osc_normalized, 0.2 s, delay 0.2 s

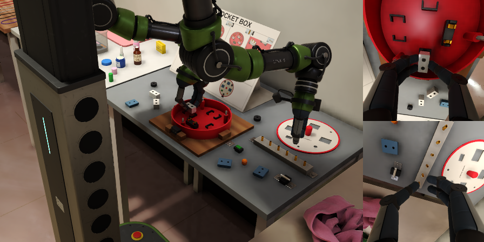R 429 -333 107, 6 4 -100, 86 50 7, 15, tips 0 -17 146, 12 15 146, -12 15 146. L 353 58 58, 8 0 -100, -100 -1 -8, 16, tips 0 16 145, 12 -16 147, -12 -16 147. Base. Camera -493 -922 836, 53 65 -55, 77 -63 1

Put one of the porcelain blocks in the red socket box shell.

[0.000, 0.000, 0.000, 0.000, 0.000, 0.000, 0.76, 0.000, 0.000, 0.000, 0.000, 0.000, 0.000, 0.000, 0.000, 0.000, 0.000, 0.000, 0.000, 0.000, 0.000, 0.000, 0.98, 0.000, 0.000, 0.000, 0.000, 0.000, 0.000, 0.000, 0.000, 0.000, 0.000, 0.000, 0.000]
